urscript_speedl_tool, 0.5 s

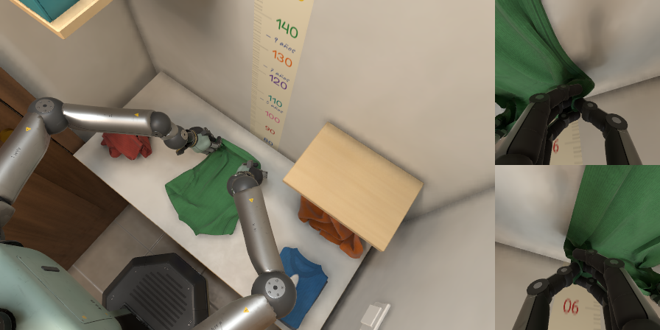R 39 1096 390, 24 84 50, -97 16 20, 0, tips 0 -5 143, 23 2 145, 0 12 148, -23 1 144. L -120 1096 513, 42 84 34, -42 -16 90, 0, tips 0 4 142, 23 -2 144, 0 -13 148, -23 -1 144. Base. Camera 1176, 1 94 35, 100 -1 0

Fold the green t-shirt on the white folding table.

speedl(in_tool([0.010, -0.003, -0.042, 0.05, 0.08, -0.68]), a=5) # right
rq_move(255) # right
set_thumb([0.000, 0.000, 0.000]) # right
set_index([0.000, -0.002, -0.001]) # right
set_middle([0.000, 0.000, 0.000]) # right
set_ring([0.000, 0.000, 0.000]) # right
speedl(in_tool([0.017, 0.016, -0.043, -0.06, 0.06, 0.68]), a=5) # left
rq_move(254) # left
set_thumb([0.000, 0.000, 0.000]) # left
set_index([0.000, 0.000, 0.000]) # left
set_middle([0.000, 0.000, 0.000]) # left
set_ring([0.000, 0.000, 0.000]) # left
set_base([0.000, 0.000, 0.000])
